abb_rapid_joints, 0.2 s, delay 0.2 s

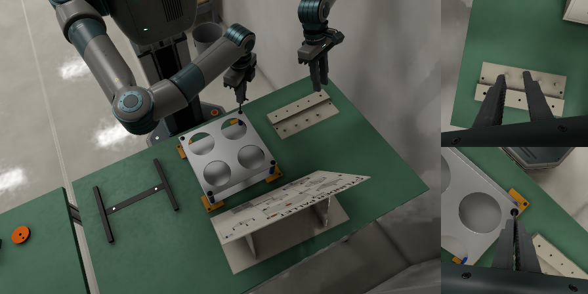R joints 82 -2 -88 106 -97 95 -105, 428 138 169, 0 0 -100, -54 84 0, 4. L joints 89 71 -92 130 -112 84 79, 529 389 201, 32 10 -94, 31 -95 0, 29. Torso joints 799. Base. Camera 1015 -159 1013, -46 15 -87, 44 90 -7
T_ROB_R: MoveAbsJ [82.0,-1.6,-87.6,106.3,-97.3,94.5,-105.2], vmax, fine, tool0;
T_ROB_R: g_MoveTo 4.5;
T_ROB_L: MoveAbsJ [88.6,70.8,-91.7,130.2,-112.0,83.7,79.1], vmax, fine, tool0;
T_ROB_L: g_MoveTo 28.7;
Set_torso [799.2];
Set_base [0.0,0.0,0.0];

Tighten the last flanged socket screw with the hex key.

T_ROB_R: MoveAbsJ [80.3,-1.2,-86.4,106.8,-98.7,96.2,-67.6], vmax, fine, tool0;
T_ROB_R: g_MoveTo 0.0;
